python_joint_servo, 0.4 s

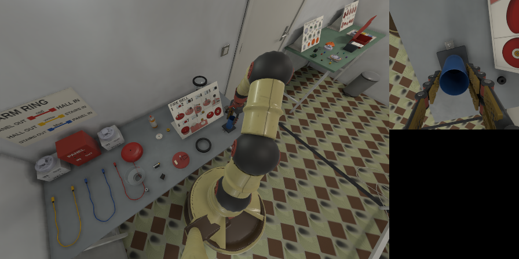R joints 42 18 35 90 -1 36 52, 444 -377 109, 0 -1 -100, 100 -7 0, 50. Torso joints 255. Base. Camera 39 153 933, 47 -25 -85, -46 -89 0
arm.servo_j([0.737, 0.316, 0.618, 1.574, -0.011, 0.621, 0.914])
arm.gripper.move(0.050)
torso.move(0.255)
base.move(0.000, 0.000, 0.000)

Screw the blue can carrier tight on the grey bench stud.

arm.servo_j([0.739, 0.312, 0.622, 1.579, 0.001, 0.615, 1.872])
arm.gripper.move(0.042)
